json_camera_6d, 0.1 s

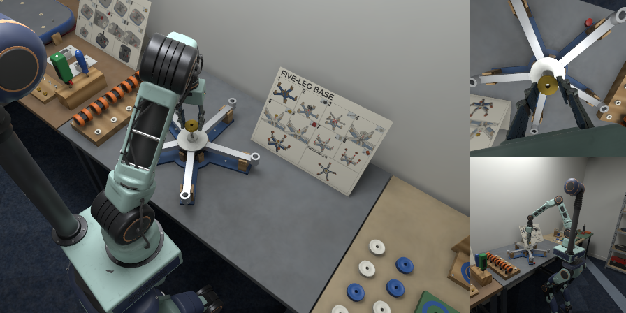R -147 -113 1227, -5 59 81, -99 -15 5, 46. Base. Camera 1091, 4 -59 -80
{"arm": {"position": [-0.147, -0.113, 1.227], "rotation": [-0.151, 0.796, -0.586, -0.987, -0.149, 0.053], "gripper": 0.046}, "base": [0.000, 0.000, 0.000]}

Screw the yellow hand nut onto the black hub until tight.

{"arm": {"position": [-0.148, -0.110, 1.229], "rotation": [-0.152, 0.796, -0.586, -0.987, -0.150, 0.053], "gripper": 0.037}, "base": [0.000, 0.000, 0.000]}
